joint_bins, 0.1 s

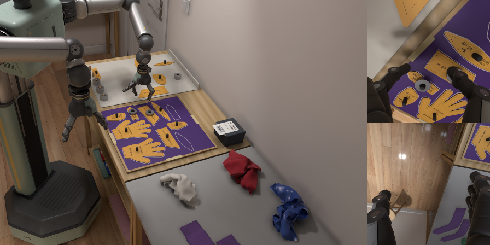R joints 138 47 -131 111 -77 28 85, 491 -302 339, -1 0 -100, 50 87 0, 126, tips 0 -75 145, 23 74 147, 0 74 147, -23 74 147. L joints 90 59 -112 112 -70 -8 -44, 446 319 83, 0 1 -100, 100 -9 0, 61, tips 0 41 145, 23 -102 129, 0 -38 147, -23 -100 132. Torso joints 794. Base. Camera 1064 -1123 1197, -19 75 -63, 94 32 10

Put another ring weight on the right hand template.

128 128 128 128 128 128 128 255 128 128 128 128 128 128 128 128 128 128 128 128 130 134 126 116 127 132 107 125 128 128 128 128 128 128 128 128 128 128 128 128 128 128 128 128
